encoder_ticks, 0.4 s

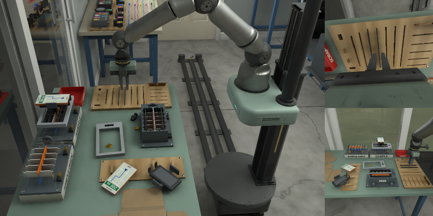R joints -14 42 -16 82 13 58 85, 639 42 910, 0 0 -100, -100 0 0, 14. Torso joints 487. Base. Camera 571 1276 1674, -7 -81 -58, -100 8 1
1887,2527,1867,2980,2192,2705,3019,14,487,0,0,2048

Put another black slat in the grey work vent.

1886,2535,1867,2989,2196,2689,3023,14,487,0,0,2048
